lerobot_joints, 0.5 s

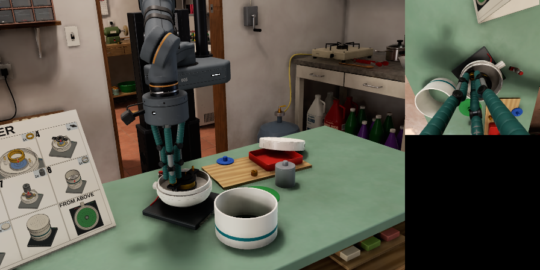R joints 42 -19 56 68 -18 65 -167, 612 -284 113, 0 0 -100, -80 -59 0, 16. Torso joints 864. Camera 1381 -588 499, -84 43 -33, 47 88 -6
{"j1.pos": 41.6, "j2.pos": -19.1, "j3.pos": 56.5, "j4.pos": 67.9, "j5.pos": -17.8, "j6.pos": 65.4, "j7.pos": -166.7, "grip.pos": 12, "t1.pos": 863.9}

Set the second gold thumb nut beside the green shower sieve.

{"j1.pos": 41.5, "j2.pos": -19.1, "j3.pos": 54.9, "j4.pos": 67.8, "j5.pos": -18.4, "j6.pos": 67.3, "j7.pos": -169.4, "grip.pos": 7, "t1.pos": 863.9}
